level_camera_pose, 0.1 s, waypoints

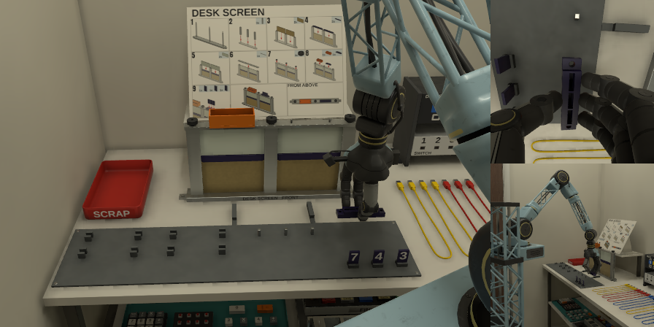R 266 674 921, -1 100 6, -3 -6 100, 19, tips 0 -24 175, 30 19 177, 0 18 179, -30 20 177. Base. Camera 761, -1 52 86, 100 1 0
R567668480499600506497494600019t500500500i500500500m500500500r500500500 B500500500

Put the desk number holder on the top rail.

R557648493499600506496494600005t500509497i500498500m500488496r500500499 B500500499
